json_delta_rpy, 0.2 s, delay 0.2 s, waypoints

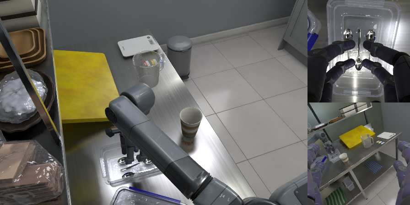R 474 -93 416, 48 86 -15, 82 -50 -29, 151, tips 22 -87 176, 22 87 176, -22 87 176, -22 -87 176. L 429 765 98, 0 17 -99, 100 0 -1, 14, tips 22 17 176, 22 -16 176, -22 -16 176, -22 17 176. Camera -70 827 874, 66 -20 -72, -33 -95 -3

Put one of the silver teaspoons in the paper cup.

{"right": {"position": {"x": -0.1, "y": -0.1, "z": 0.1}}, "left": {"position": {"x": 0.0, "y": -9.7, "z": -48.9}, "rotation": {"roll": 0.0, "pitch": -0.1, "yaw": 0.0}, "thumb": {"thumb_x": 0.0, "thumb_y": 0.1, "thumb_z": -0.1}, "index": {"index_x": 0.0, "index_y": -0.4, "index_z": 0.1}, "middle": {"middle_x": 0.0, "middle_y": -0.4, "middle_z": 0.1}, "ring": {"ring_x": 0.0, "ring_y": 0.7, "ring_z": 0.0}}}
